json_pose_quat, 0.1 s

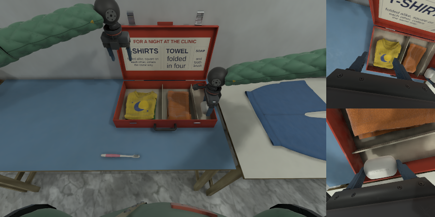R 646 -241 83, 0 0 -100, 100 -1 0, 84. L 773 201 310, 14 0 -99, 0 -100 0, 72. Base. Head 0 50. Camera 141 0 686, 64 0 -77, 0 -100 0
{"right": {"position": [0.646, -0.241, 0.083], "rotation": [0.002, -0.710, -0.704, 0.001], "gripper": 0.084}, "left": {"position": [0.773, 0.201, 0.310], "rotation": [0.001, 0.998, 0.000, 0.070], "gripper": 0.072}, "base": [0.000, 0.000, 0.000], "head": [-0.001, 0.871]}

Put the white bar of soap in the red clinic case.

{"right": {"position": [0.646, -0.240, 0.068], "rotation": [0.000, -0.707, -0.707, -0.003], "gripper": 0.078}}
